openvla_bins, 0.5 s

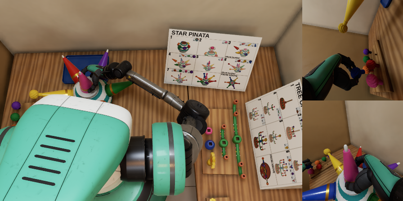R -286 -70 1220, -53 65 54, -59 -74 31, 48, tips 16 13 124, 24 75 125, 7 77 125, -10 43 56, -22 42 50. L -577 150 1238, -78 18 60, 27 96 7, 27, tips 15 -25 124, 24 -69 125, 6 -66 125, -10 -43 56, -22 -42 51. Base. Camera 1312, 0 -38 -92

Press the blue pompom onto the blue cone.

128 128 128 128 128 128 86 128 128 128 128 128 128 128 128 128 128 128 128 128 128 128 152 121 121 156 121 195 34 128 128 128 128 128 128 128 128 128 128 128 128 128 128 128 128 128 128
